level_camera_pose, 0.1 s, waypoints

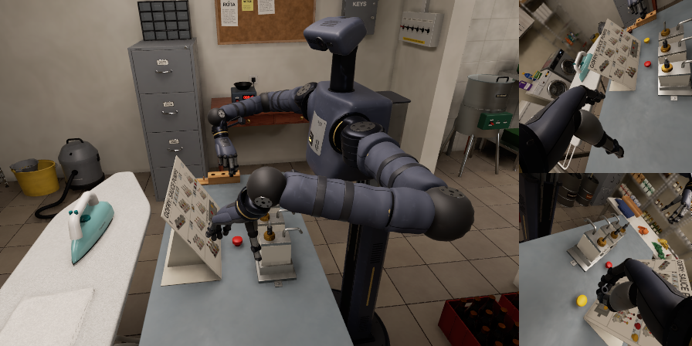R -126 616 1217, -1 100 1, 40 1 -92, 8, tips 15 36 124, 24 59 125, 6 59 125, -10 42 57, -22 41 51. L -55 495 610, 0 100 0, 70 0 -71, 96, tips 15 12 123, 21 -106 124, 4 -106 125, -13 -107 122, -28 -104 102. Base. Camera 807, -1 46 89, 100 2 0
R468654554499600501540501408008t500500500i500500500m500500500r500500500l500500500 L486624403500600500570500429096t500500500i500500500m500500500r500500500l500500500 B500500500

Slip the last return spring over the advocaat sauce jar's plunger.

R478649543500600500562500422000t501507498i499496499m500498499 L486624402500600500570500429096
